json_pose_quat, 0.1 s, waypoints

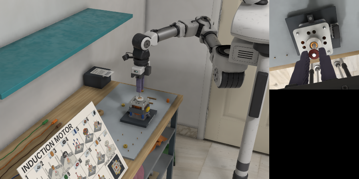R 619 10 986, 0 1 -100, -1 -100 -1, 18. Base. Camera 102 1380 1733, 33 -83 -46, -93 -38 2
{"arm": {"position": [0.619, 0.010, 0.986], "rotation": [0.005, -1.000, 0.006, 0.001], "gripper": 0.018}, "base": [0.000, 0.000, 0.000]}

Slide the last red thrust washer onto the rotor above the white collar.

{"arm": {"position": [0.619, 0.010, 0.952], "rotation": [0.001, -1.000, 0.003, -0.003], "gripper": 0.014}}
